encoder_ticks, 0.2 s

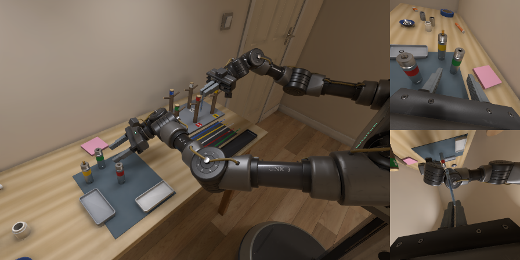R joints 75 -6 -49 54 -54 15 47, 611 221 271, -4 98 -20, -100 -4 0, 5. L joints 63 30 -58 52 -23 -86 -68, 735 530 60, 28 82 -51, 95 -32 0, 58. Torso joints 664. Camera 195 756 636, 49 -60 -63, -71 -70 12
2900,1983,1487,2668,1429,2222,2587,5,2769,2392,1392,2639,1783,1067,1279,58,664

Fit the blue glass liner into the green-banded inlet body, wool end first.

2900,1983,1486,2668,1429,2222,2586,5,2769,2391,1391,2638,1784,1067,1279,58,664
